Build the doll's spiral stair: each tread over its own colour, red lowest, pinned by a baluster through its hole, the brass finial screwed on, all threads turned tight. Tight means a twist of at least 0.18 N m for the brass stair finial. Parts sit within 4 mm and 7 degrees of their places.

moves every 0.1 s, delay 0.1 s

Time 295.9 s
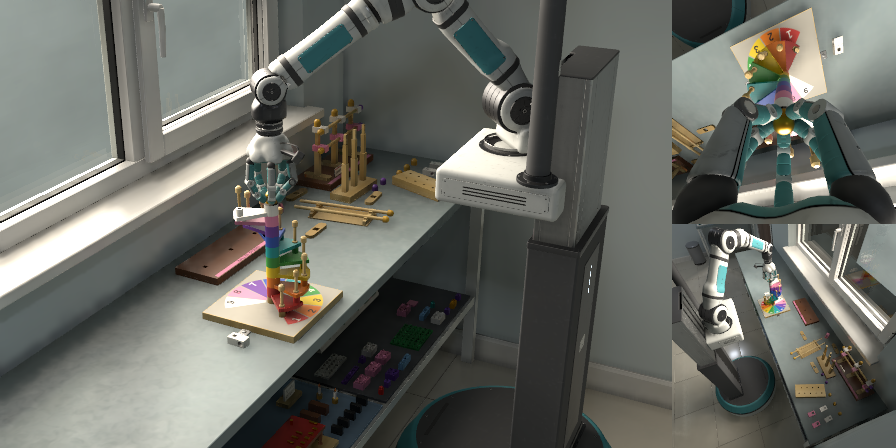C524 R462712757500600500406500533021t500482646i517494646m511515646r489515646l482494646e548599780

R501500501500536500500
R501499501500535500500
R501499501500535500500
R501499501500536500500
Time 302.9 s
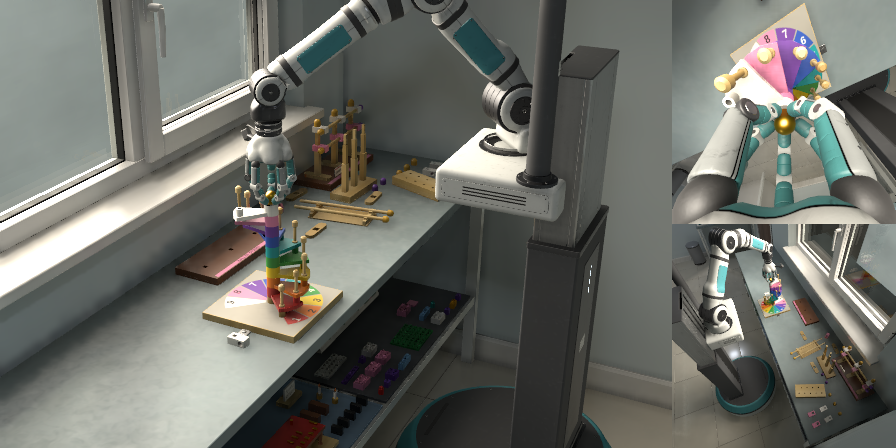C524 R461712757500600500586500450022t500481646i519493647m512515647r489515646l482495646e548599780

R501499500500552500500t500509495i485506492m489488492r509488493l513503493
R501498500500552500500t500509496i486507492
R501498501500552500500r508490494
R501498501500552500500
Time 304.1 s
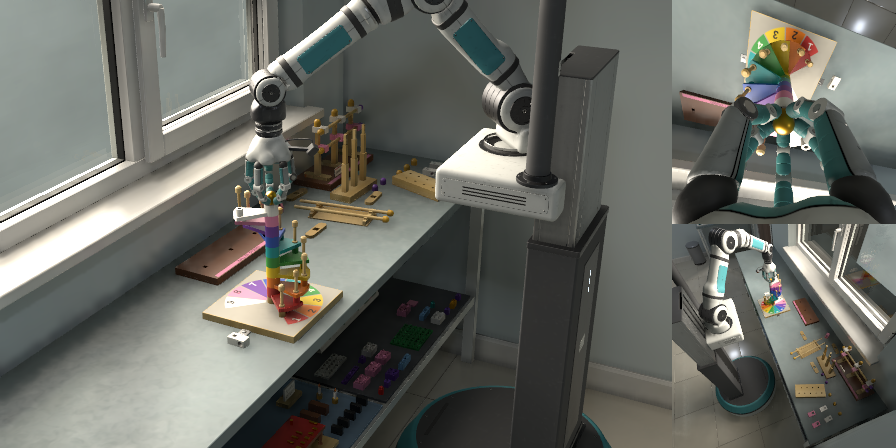C524 R461712757500600501403500475020t500482646i518493646m511514646r489514646l482494646e548600780

R501498500500552500500
R501498500500552501500t500509495r510491494
R501498500500553501500
R501498500500553500500
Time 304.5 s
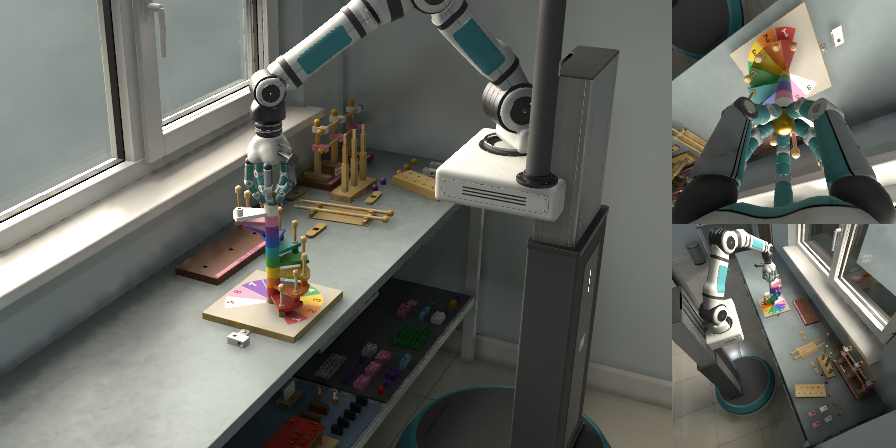C524 R461712757500600501414500551020t500482646i518494646m510514647r488514647l482494646e548599780

R501498500499552500500
R501498500499552501500
R501498500500552501500
R501498500500552500500i487506493r511491493l514502493
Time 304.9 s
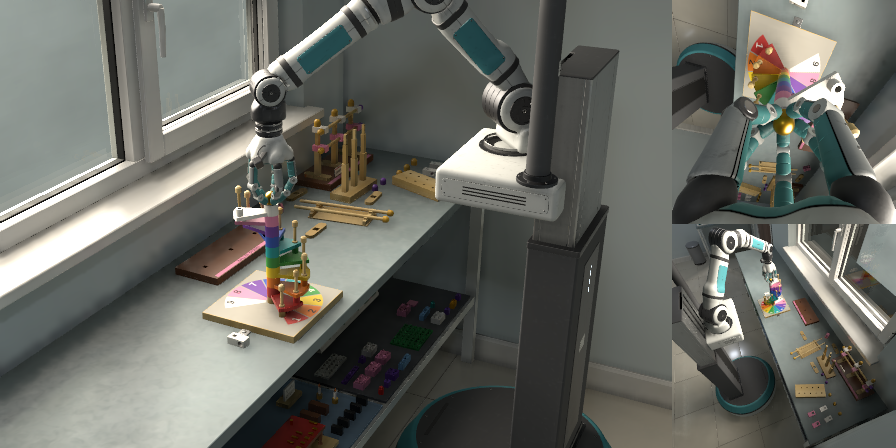C524 R461712757500600500476500597020t500482646i518494646m510515647r488514647l482494646e548599780

R501498500500552500500
R501498500500553500500
R501498500500553501500
R501498500500552501500
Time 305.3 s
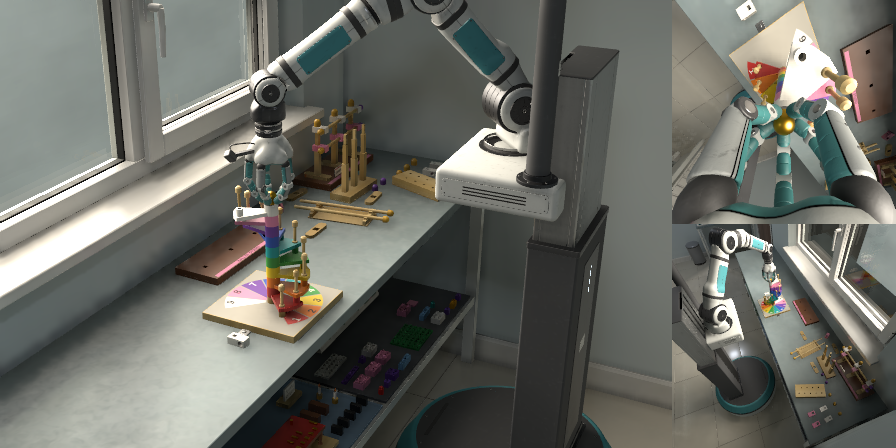C524 R461712757500600501552499585020t500482646i518494646m511515647r489515647l482494646e548600780

R501498500499552501500
R501498500499538500500
R501497500500517500500
hold
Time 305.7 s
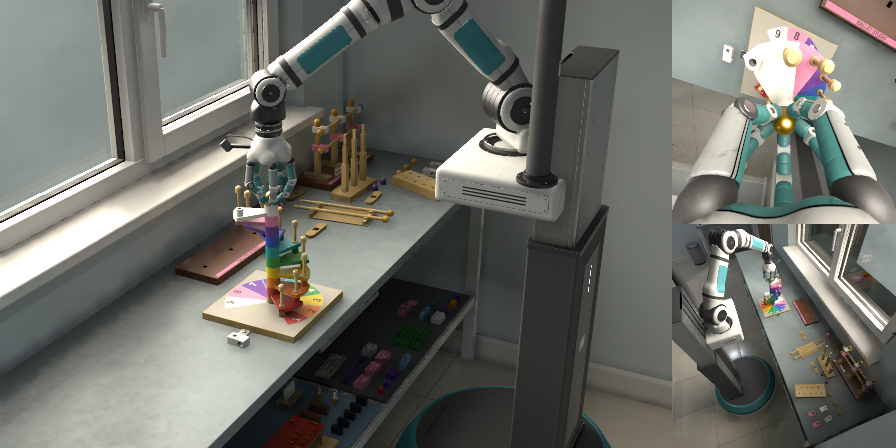C524 R461712757501600500589499546020t500482646i518494647m511515647r489515647l483494646e548600780

hold
Rt500506497i490504495m493492495r508494495l510501495
Rt500502499i497501499m498498499r502498499l503500499
R501498500t500499500i501500500m500501500r499500500l499500500
R501499501500496500500r500501500
R501499501500478500500m500500499r500501499
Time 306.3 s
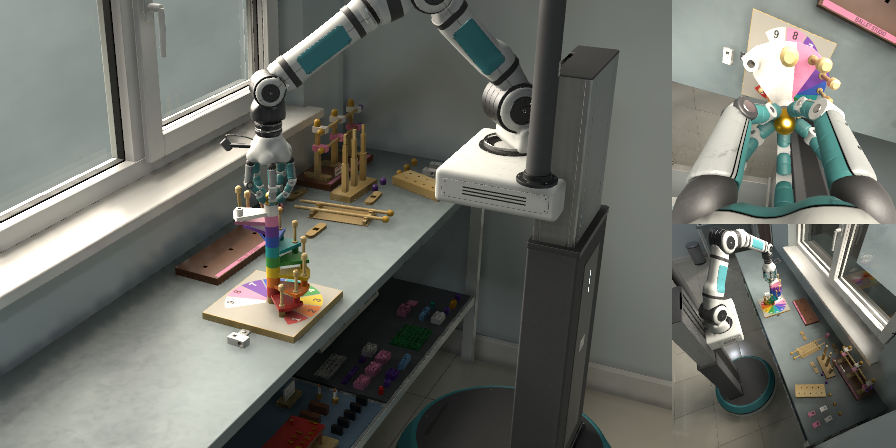C524 R461712757500600501588499548024t500481646i520494647m512516648r488516647l481494646e547600780

R502500501499459500500t500499499i501500499m500500499r500501499l499499499
R502499501499450500500t500496500i503499500m502502500r499502500l497499500
R501499501500448500500t500493500i505498500m504505499r497505499l495498500
R501499500500447500500t500495501r497504500
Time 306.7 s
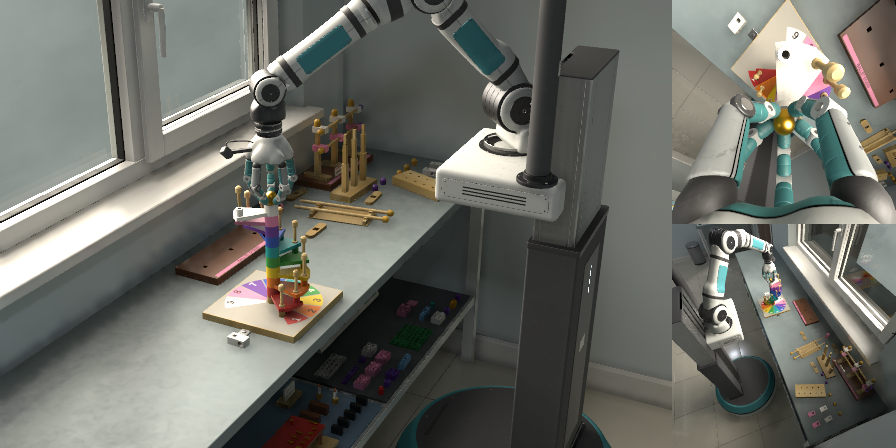C524 R461712757500600500537500593030t500477646i522493647m513519647r486518647l479493646e547600780

R502499500500447500500t500498501m502502500
R502499501500448500500r500501500
R502499501500448500500l499500501
R502499500499447500500
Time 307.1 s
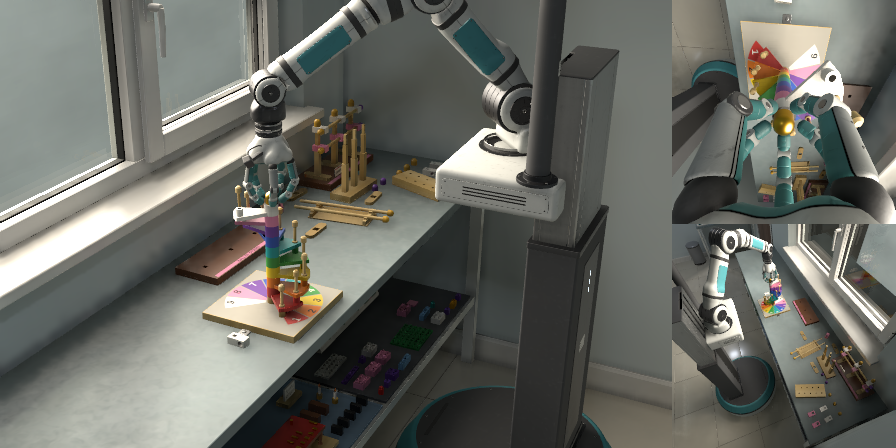C524 R461712757500600501459500591035t500475647i524492647m515521647r485521646l476492646e548600780

R501499500499447500500
R501499501500448500500
R501499501500448500500
R502498500500448500500
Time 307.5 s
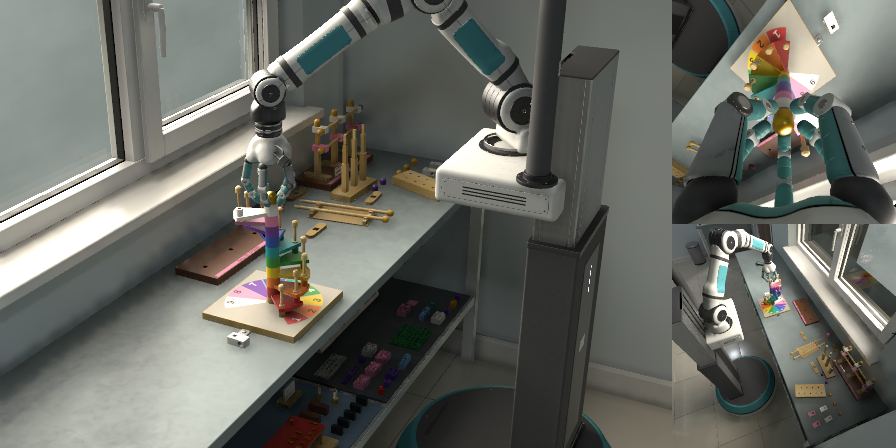C524 R461712757500600500406500535035t500475647i524492647m515521647r485521646l475492647e548600780

R502498500500448500500
R501499500500447500500
R501499501500447500500
R501499501500448500500
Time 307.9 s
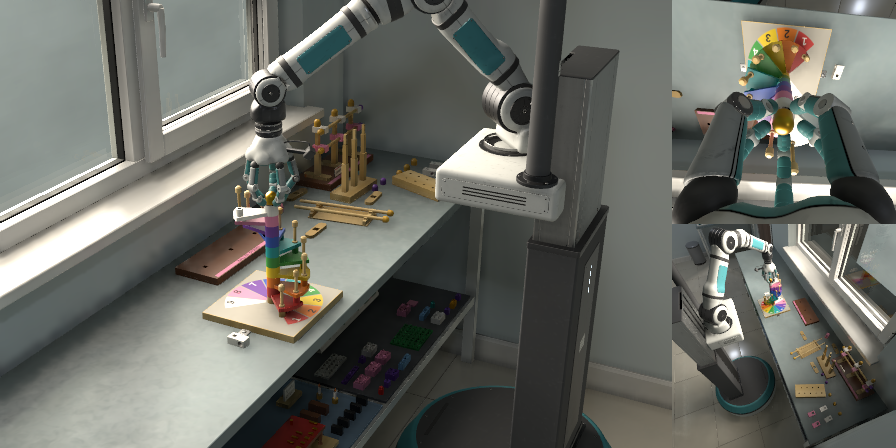C524 R461712757500600500409500458035t500475647i524492647m515521647r485521646l476492647e548600780

R502499501500448500500
R502499500500448500500
R501498500500448500500
R501498500500447500500
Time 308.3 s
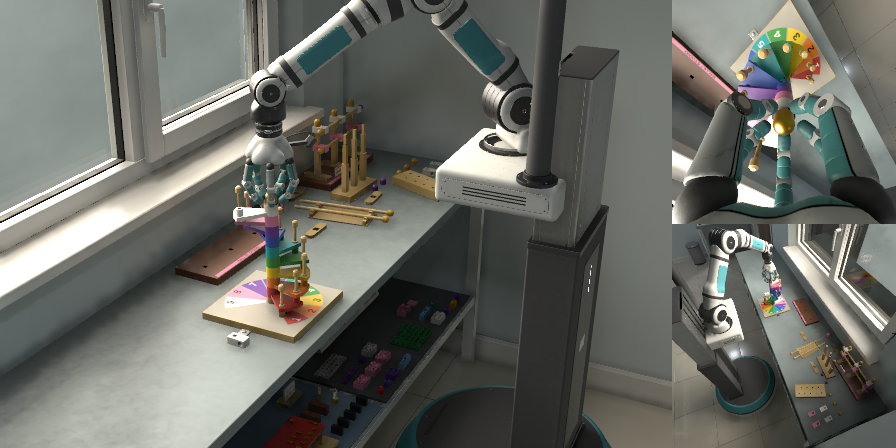C524 R461712757500600500466500406035t500475647i524492647m515521647r485521646l476492647e548600780

R502499501500447500500
R502499501500448500500
R501499500500448500500
R501499500500448500500
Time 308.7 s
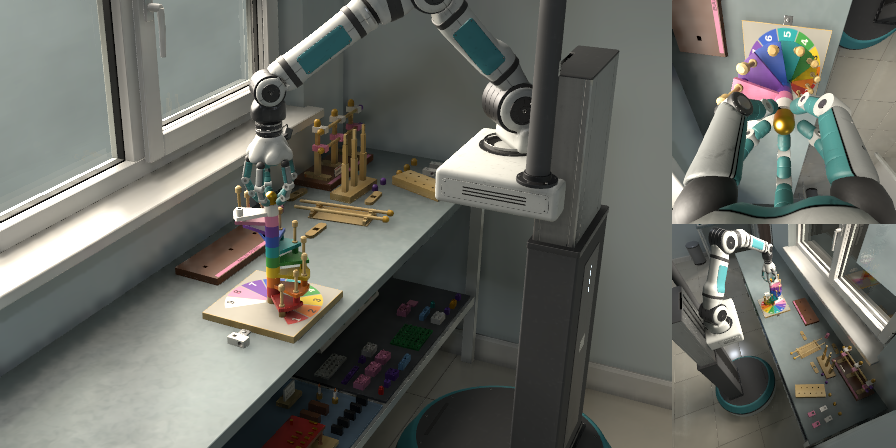C524 R461712757500600500543500410035t500475647i524492647m515521647r485521646l476492647e548600780

R502499501500448500500
R502499501499447500500
R501499500499447500500
R501499500500448500500
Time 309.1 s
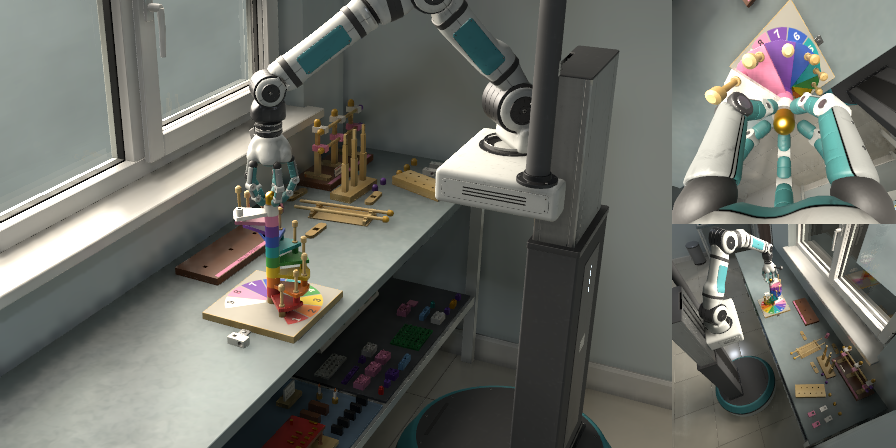C524 R461712757500600500591500459035t500475647i524492647m515521647r485521646l476492647e548600780

R502498500500462500500
R502498501500483501500
R501499501500496501500
hold
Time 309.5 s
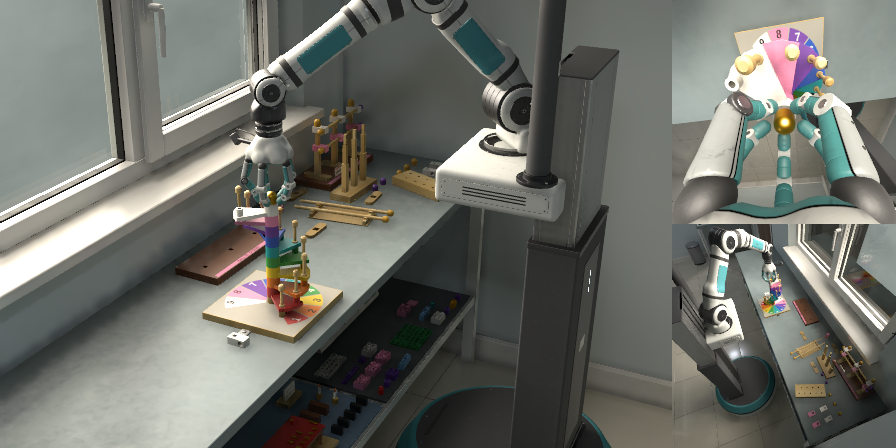C524 R461712757500600500600500502035t500475647i524492647m515521647r485521646l476492647e548599780

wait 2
Rt500502500i498501500m498498500r501499500l503501500
R502498501500501500500t500505500i495502500m497496500r502496500l506502500
Rt500505500m497495500
R502499500500501500500t500505500i495502500m497495500r503496500l506502500
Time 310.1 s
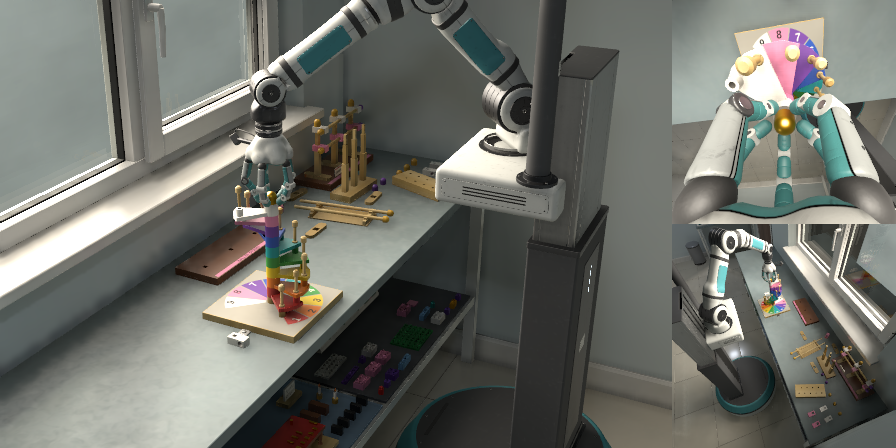C524 R461712757500600500600500501030t500478647i522493647m513518647r486519646l479493647e548599780

R501499500500502500500t500505500i495502500m496495500r503496500l506502500
R501499500500505500500t500501500i495502500m499499499l506502499
R502499501500522500500t500502499i497501499m497497498r501499499l503501498
R502500501500541500500t500505497i493502496m494492495r504494496l508502495
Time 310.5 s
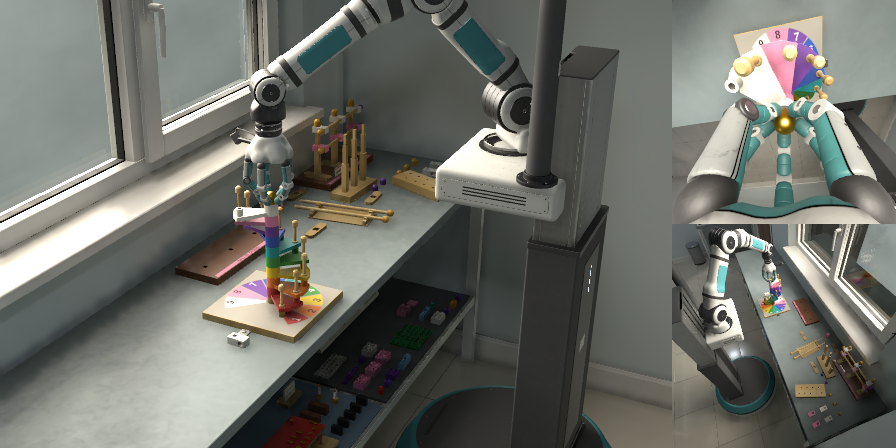C524 R461712757500600500600500493024t500480647i518494648m512516648r488517647l483495648e548599780

R501500501500551500500t500510495i488504493m491488493r506490494l513503493
R501499500500552500500t500511495i486505492m490487492r508488493l515504492
R502499500500552500500t500510495
R502499500500552501500i487506492r507489493
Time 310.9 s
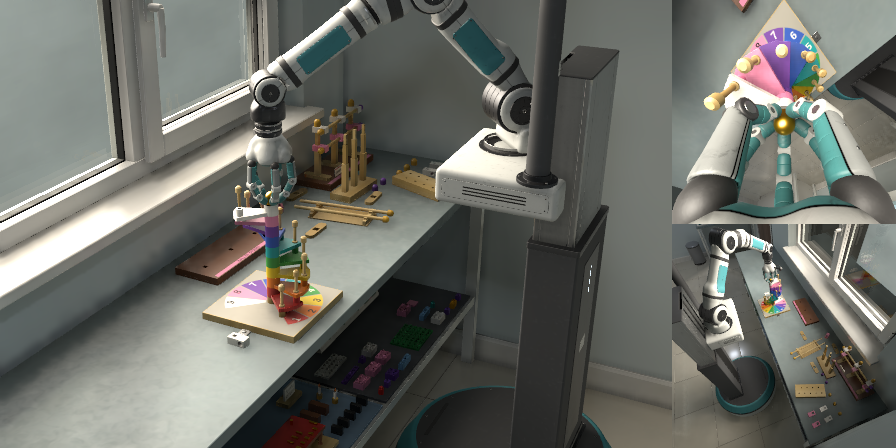C524 R461712757500600500569500427021t500482647i517494647m511515647r489516646l483495647e548600780

R501498500500552501500l515503492
R501498500500552500500
R501498500500552500500
R501498500500553500500
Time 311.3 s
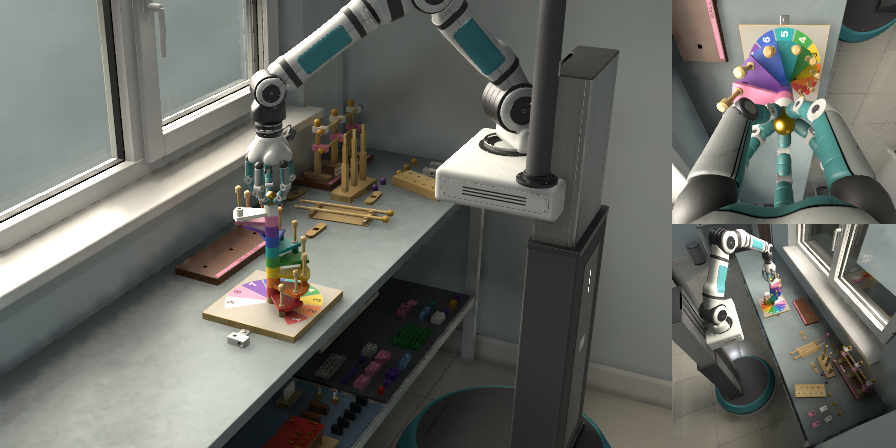C524 R461712757500600500497500400021t500481647i517494647m511515647r489515646l483495647e548600780

R501498500500553500500
R501498500500552500500
R501498500500552501500i487507493r506489494
R501498500500552501500
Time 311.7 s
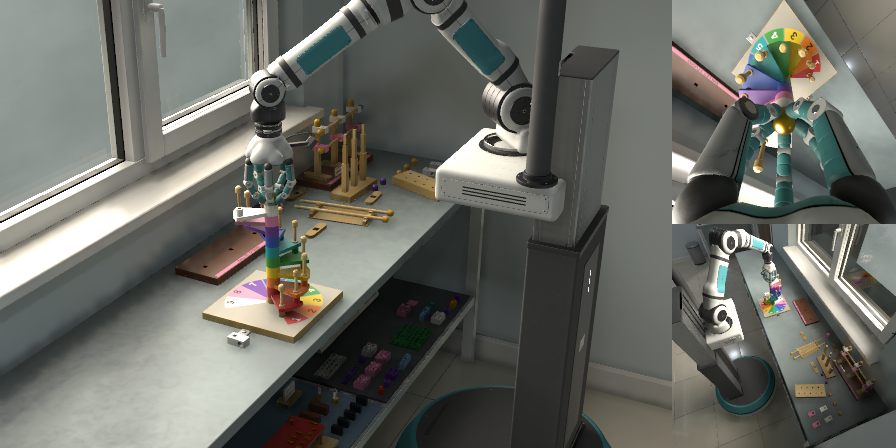C524 R461712757501600500434501425021t500481647i517494647m511515647r489515646l483495647e547600780

R501498500500552501500
R501498500500552500500
R501498500499552500500
R501498500500552501500
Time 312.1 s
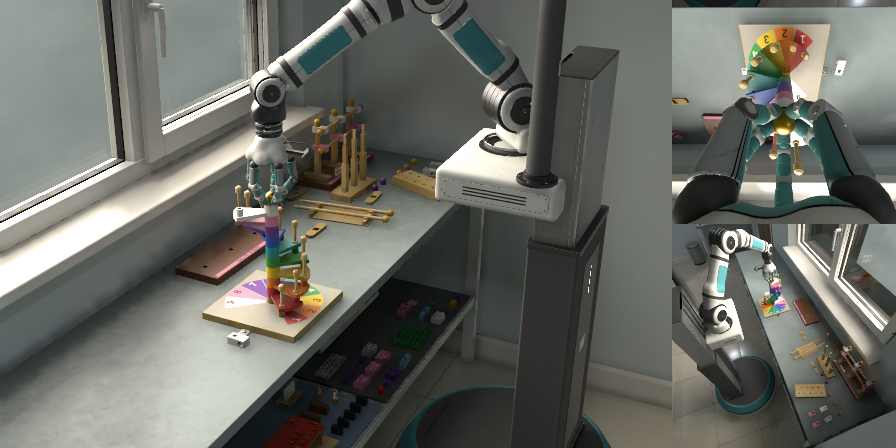C524 R462712757501600500400501504021t500481647i517494647m511515647r489515646l483495647e548600780

R501498500500552501500
R501498500500552500500i488507492m492488492
R501498500500553500500
R501498500500553501500
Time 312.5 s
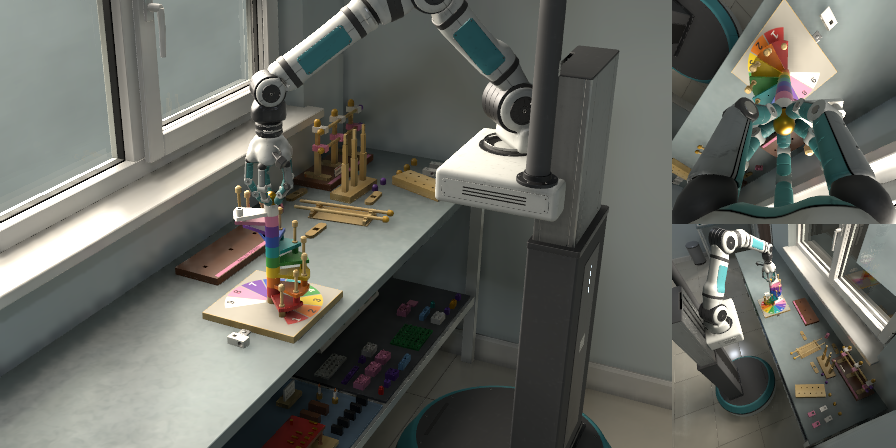C524 R462712757501600500432500573021t500481647i517494647m510515647r488515646l483495647e547600780

R501498500500552501500
R501498500500552500500
R501498501500552500500
R501498501500552501500
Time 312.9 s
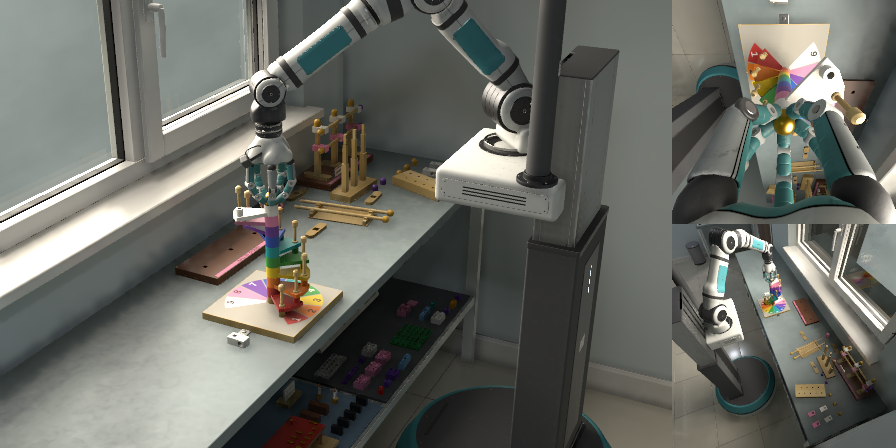C524 R462712757501600500504500600021t500482647i517495646m511515647r488515646l483495647e547600780

R501498500500552501500
R501498500500552501500
R501498500500552500500m493487493r506488493
R501498500500539500500
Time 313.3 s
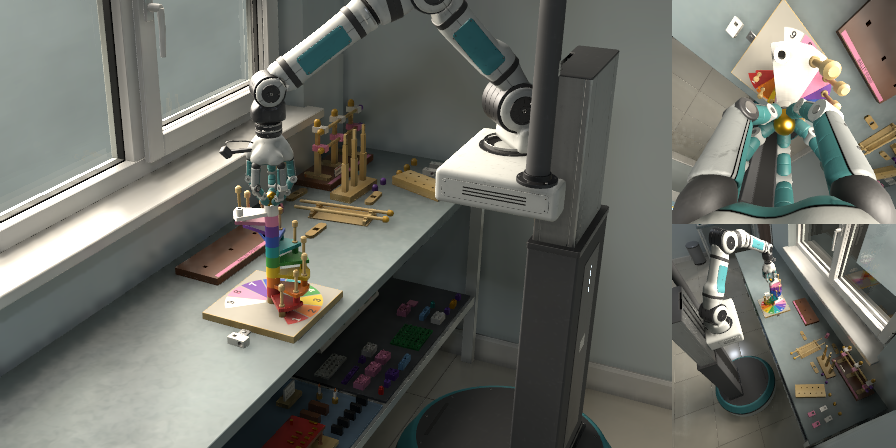C524 R461712757500600500574500568021t500482647i517495646m511515647r488515646l483495647e547600780

R501498501500518500500
hold
hold
Rt500507496i491504495m495491495r505491495l511502494
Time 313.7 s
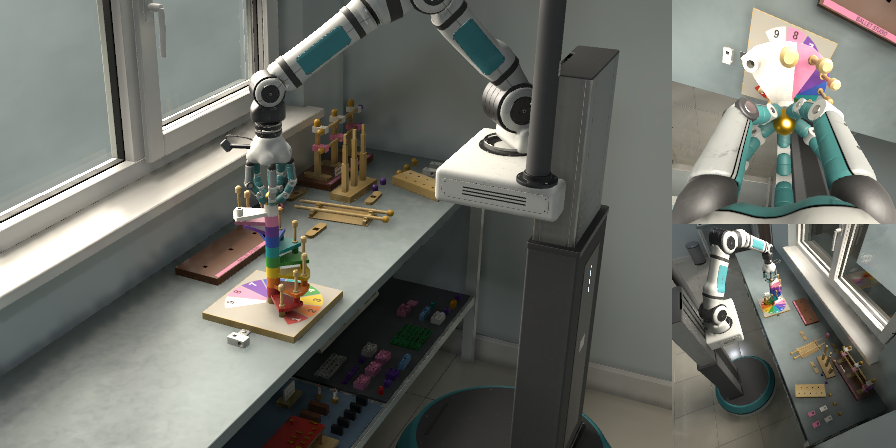C524 R461712757501600500588499547022t500481647i517494647m511515647r488515646l483495647e547600780

Rt500502499i497501499m498497499r501497499l503501499
Rt500499500i501500500m500501500r500501500l499500500
R501499500500496501500
R502499500500478501500t500499500m501500500r500500499
R502499500500458500500i501500500m501500500r499500500l500499500
R501500501500449500500t500497500i503499500m503502500r498502500l497499500
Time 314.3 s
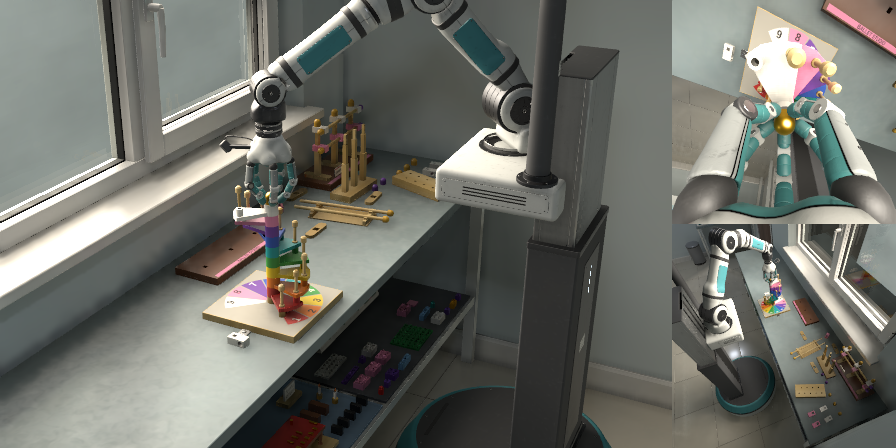C524 R462712757500600500576500566025t500480647i519495647m512518648r488517646l481494648e548599780

R501500501500448500500t500495500i506497499m504504499r497505500l493498499
R502499501500448500500l493498499
R502498500500448500500i503498500m502502499l496499499
R502498500500448500500r500500501l499500500
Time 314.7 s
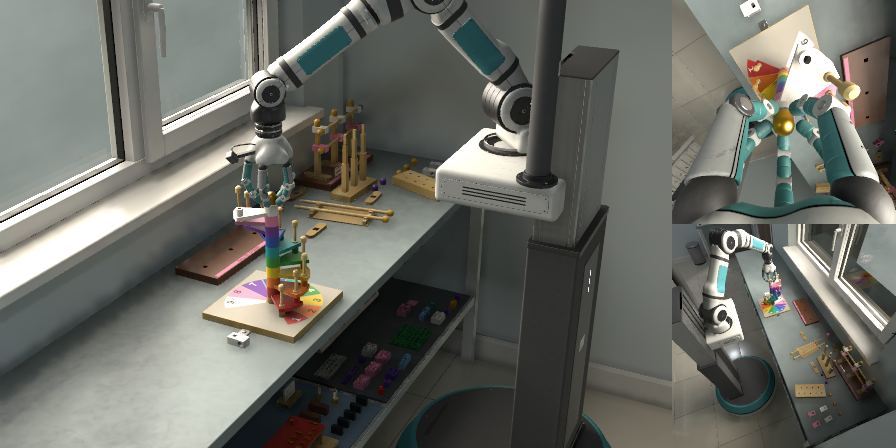C524 R461713757500600500507500600035t500475647i524492646m515521647r485521646l475492647e548599780

R501499500500448500500
R501499501500448500500
R501499501500448500500r500500499
R502499501500447500500
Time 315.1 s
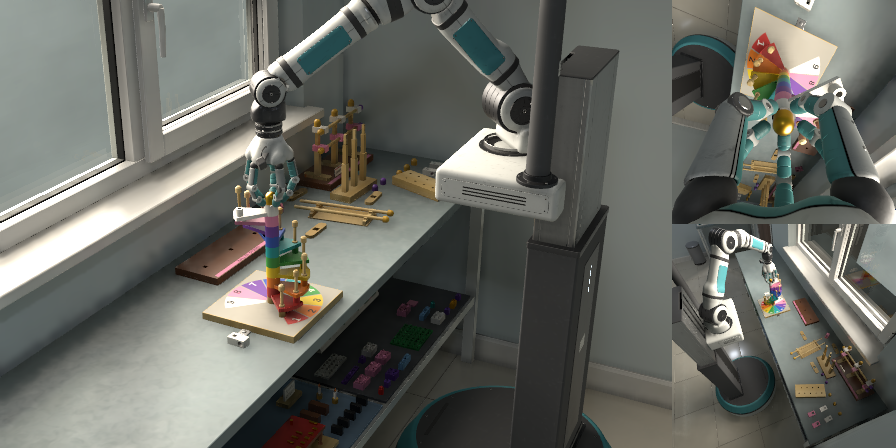C524 R461712757500600500434500575035t500475647i525492646m515521646r485521647l475492647e548599780

R502499500500447500500
R501499500500448500500
R501499500500448500500
R501499501500448500500
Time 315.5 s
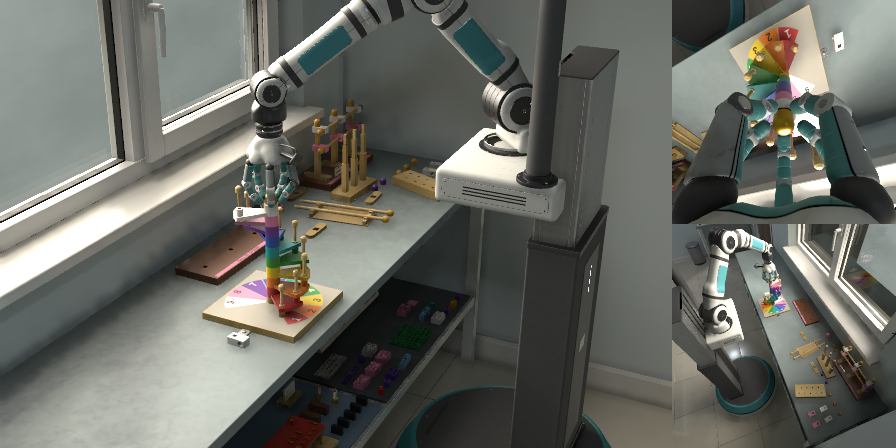C524 R461713757500600500400500506035t500475647i525492646m515521646r485521646l475492647e548600780

R502498501500448500500
R502498500500448500500
R501499500500448500500
R501499500500448500500
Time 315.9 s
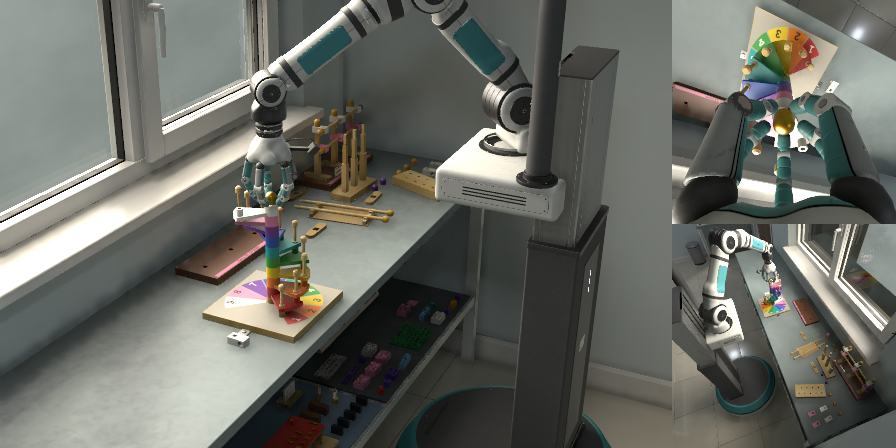C524 R462712757500600500425500433035t500475647i525492646m515521646r485521646l475492647e548600780

R501499501500447500500
R502499501500447500500
R502499501500448500500
R502499500500448500500
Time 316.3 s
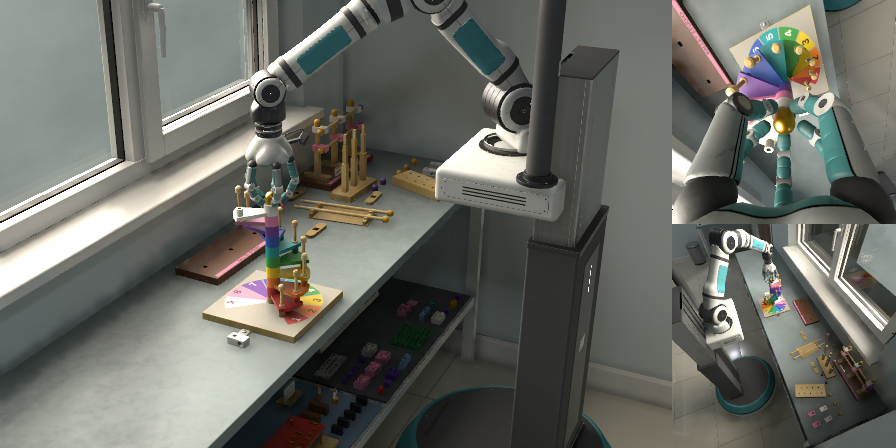C524 R461713757500600500495500400035t500475647i525492646m515521646r485521646l475492647e548600780

R501498500500448500500
R501499500500448500500
R502499501500448500500
R502499501500448501500
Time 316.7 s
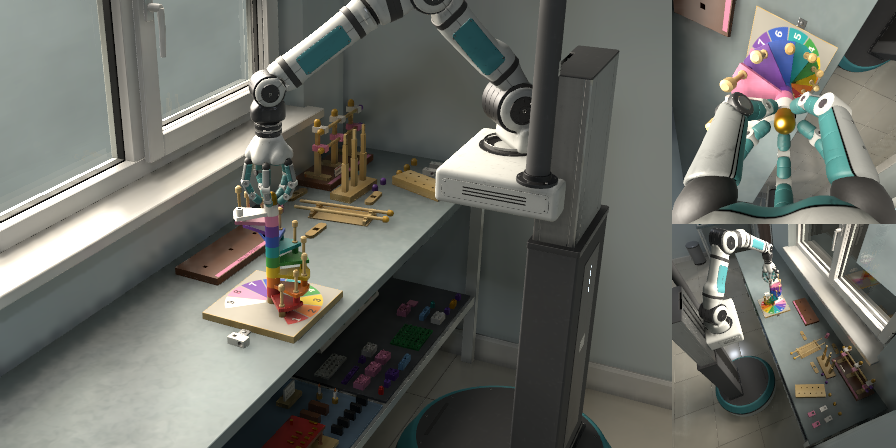C524 R461713757501600500568500426035t500475647i525492646m515521646r485521646l475492647e547600780

R502498501500447501500
R501499500500448500500
R501499500500462500500
R501499500500483500500
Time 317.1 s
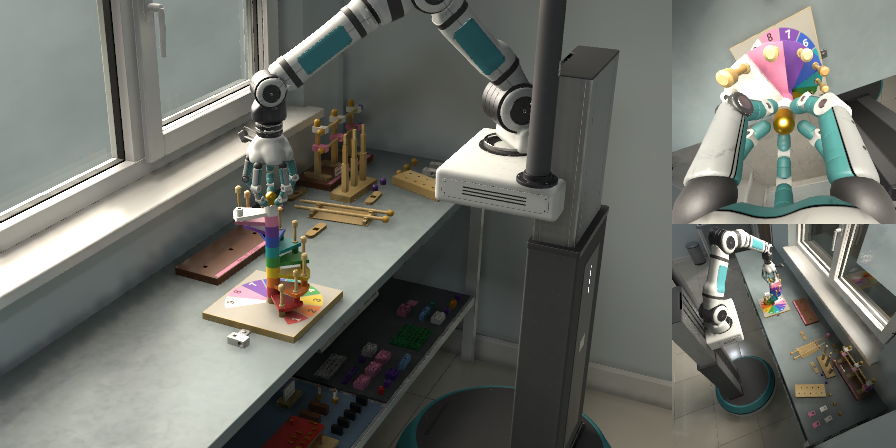C524 R461713757500600500600500493035t500475647i525492646m515521646r485521646l475492647e548600780

R502498501500496500500
hold
hold
R501499500
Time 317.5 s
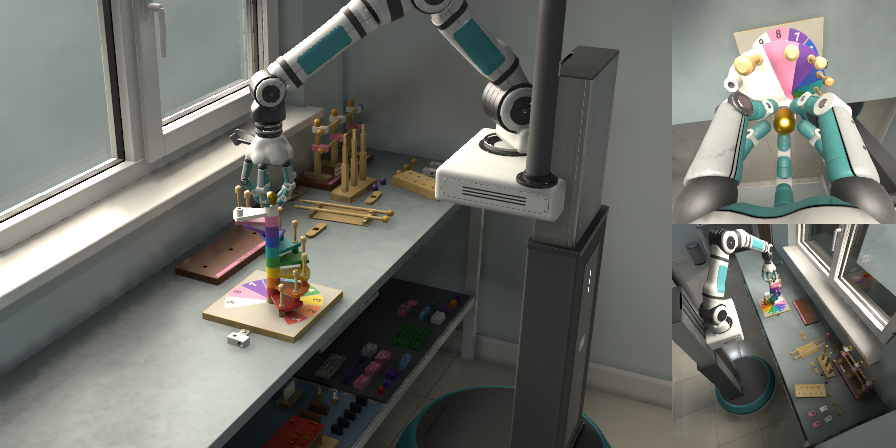C524 R461712757500600500600500502035t500475647i525492646m515521646r485521646l475492647e548600780

Rt500503500i498501500m499499500r501499500l502501500
Rt500506500i496502500m497497500r502497500l505501500
R502499501500501500500i496502500l505501500
Rt500506500i495502500m497496500r502497500l505502500
R501499501500501500500t500506500i495501500m497496500r503497500l505502500
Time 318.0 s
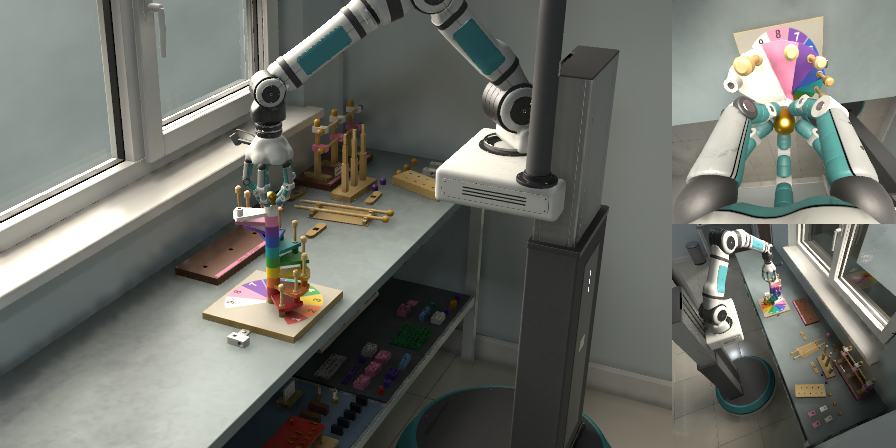C524 R462713757500600500600500501027t500481647i520493647m513518646r487518646l480493647e548600780

Rt500500499i495501500m497496500r503497500l505502500
R502499500500506500500i497501500m500499500r503496500l501500499
R502499500500525500500t500504498i497501498m498497498r500499499l504501498
R502499500500543501500t500509497i493503496m495494496r503495497l508502496
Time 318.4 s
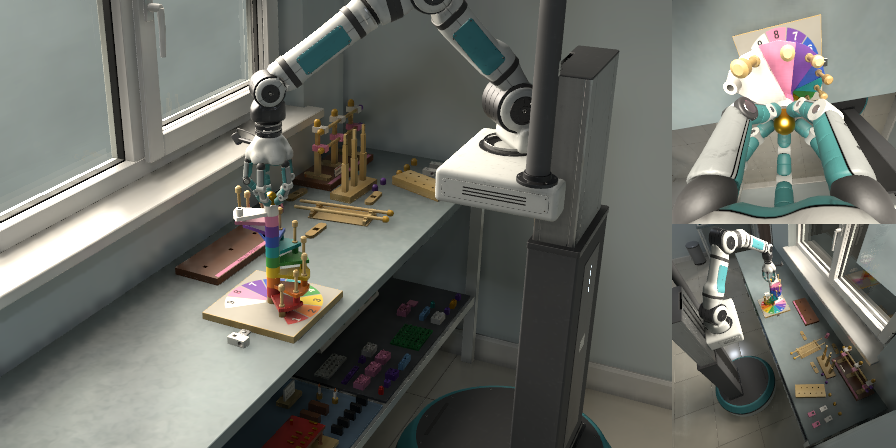C524 R461712757501600500599500484023t500481647i518493647m513516647r489516647l481494647e547600780

R501499500500551501500t500512495i488505493m491490493r505491494l513504493
R502499500500552500500t500513494i486505492m490488492r507489493l515504492
R502499500500552500500
R502498500500552500500t500511495
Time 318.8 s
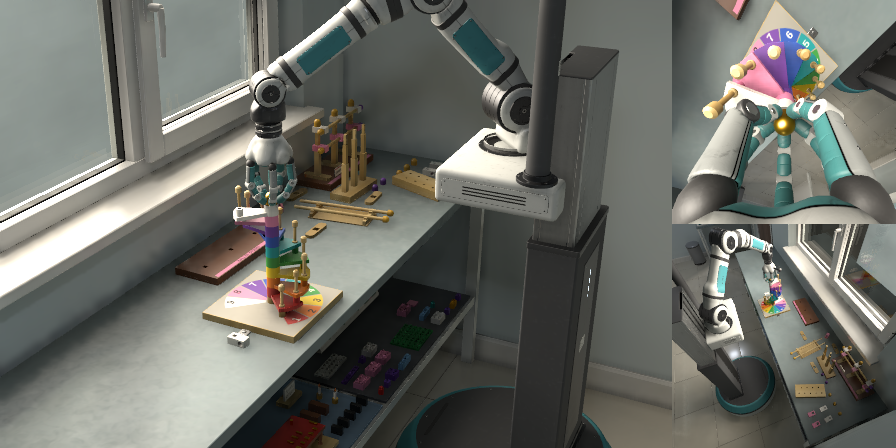C524 R461713757500600501559500419021t500483647i517495646m512516646r489515646l483495646e548600780

R502498500500552500500
R501498499500552500500
R501498499500552501500
R501498499500552501500
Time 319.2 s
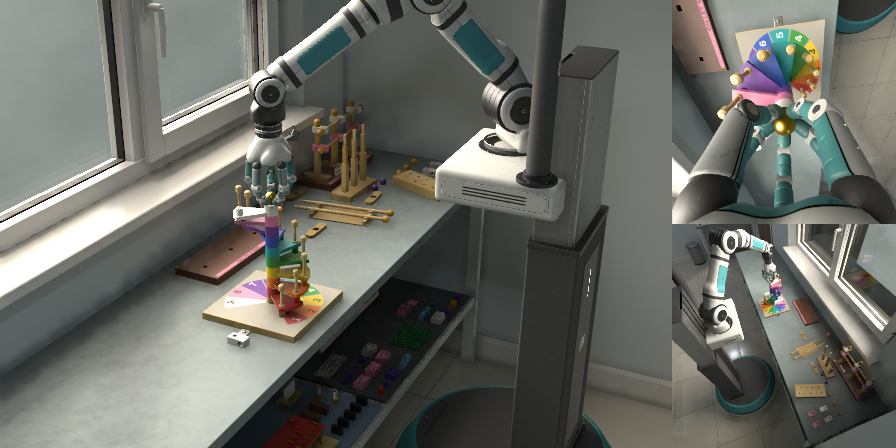C524 R461713757501600501494501400021t500483647i517495646m512516646r489515646l483494646e547600780

R501498499499552501500
R501498499499552500500
R501498499500552500500
R500498499500552501500
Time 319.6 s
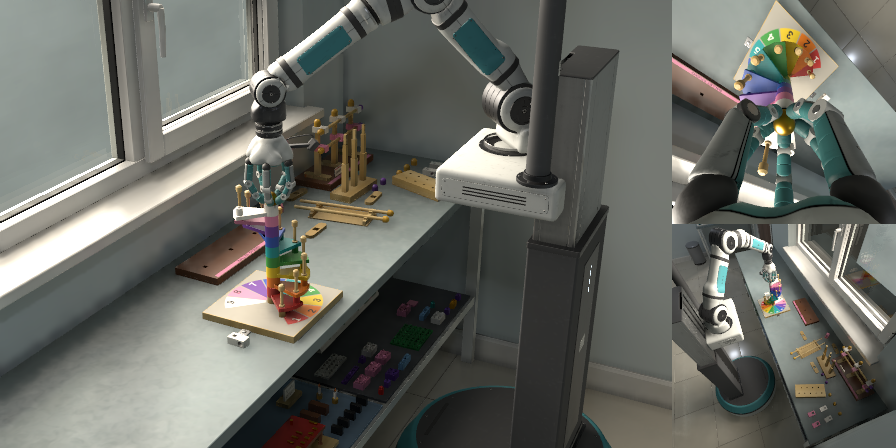C524 R462713757501600501419501441021t500483647i517495646m512516646r489515646l483494647e547600780

R500498500500552501500
R500498500499552501500
R500498500499553501500
R500498500500553501500
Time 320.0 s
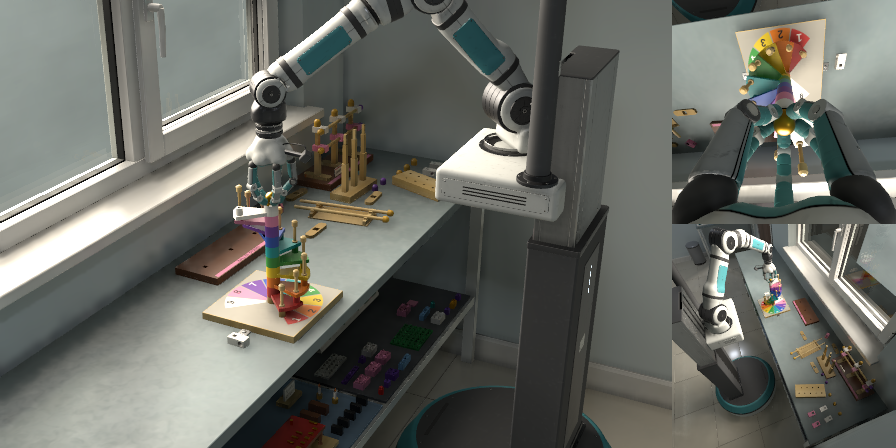C524 R462713757500600500401500516021t500483647i517495646m512516646r489515646l483494647e548600780

R500498500500552500500
R500498500500552500500
R500498500500552501500t500512494i487503493m490489493
R500498500500552501500
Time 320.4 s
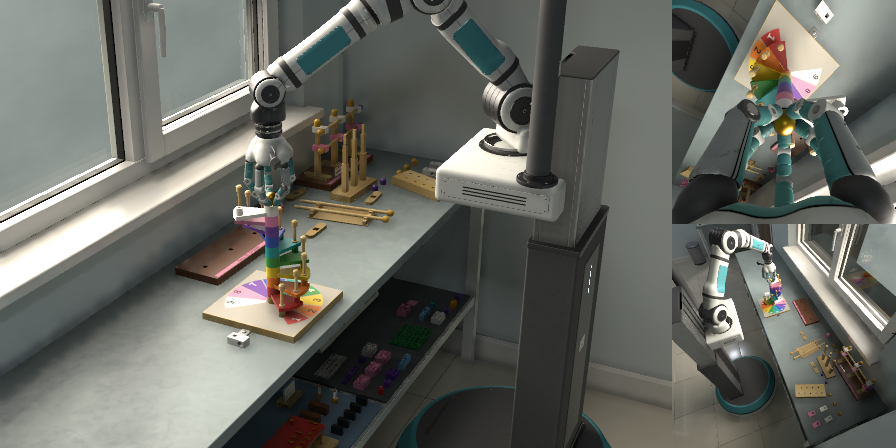C524 R462713757501600500441500581021t500483647i517495646m512516646r489515646l483494647e547600780

R501498501500552501500
R501498501500552501500
R501498501500552500500
R501498501500552500500
